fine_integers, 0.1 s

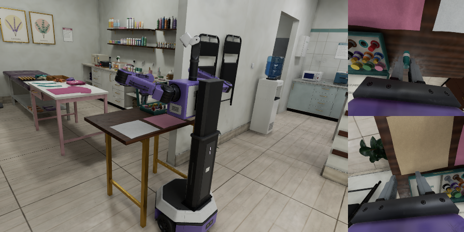R 330 -359 182, 0 0 -100, 0 100 0, 50. L 453 110 127, 25 -2 -97, 15 99 1, 18. Base. Camera -880 1212 579, 63 -71 -31, -73 -68 7
32960,-35909,18226,-31,31391,-48,5010,45284,10969,12717,2142,28782,-91,1802,0,0,0

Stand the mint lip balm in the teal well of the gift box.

32947,-35906,18231,-32,31391,-30,5010,45529,4568,12594,2728,28676,-332,1317,8,0,-1
